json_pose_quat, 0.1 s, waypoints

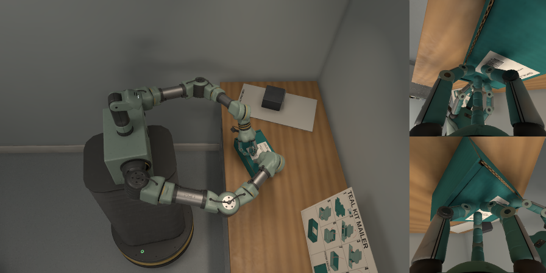R 641 -80 945, 8 53 -84, -39 80 46, 10, tips 0 -13 146, 12 6 146, -11 7 146. L 592 -26 949, 16 -44 -88, 46 82 -33, 13, tips 0 16 147, 12 -7 147, -12 -7 146. Base. Camera 192 -838 2356, 11 56 -82, 98 -20 0
{"right": {"position": [0.641, -0.080, 0.945], "rotation": [0.093, -0.178, 0.944, 0.264], "gripper": 0.010, "thumb": [0.000, -0.013, 0.146], "index": [0.012, 0.006, 0.146], "middle": [-0.011, 0.007, 0.146]}, "left": {"position": [0.592, -0.026, 0.949], "rotation": [0.129, 0.215, 0.946, -0.205], "gripper": 0.013, "thumb": [0.000, 0.016, 0.147], "index": [0.012, -0.007, 0.147], "middle": [-0.012, -0.007, 0.146]}, "base": [0.000, 0.000, 0.000]}

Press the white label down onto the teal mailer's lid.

{"right": {"position": [0.642, -0.082, 0.940], "rotation": [0.093, -0.173, 0.946, 0.259], "gripper": 0.019, "thumb": [0.000, -0.026, 0.151], "index": [0.012, 0.007, 0.147], "middle": [-0.012, 0.007, 0.147]}, "left": {"position": [0.593, -0.027, 0.959], "rotation": [0.127, 0.218, 0.946, -0.205]}}
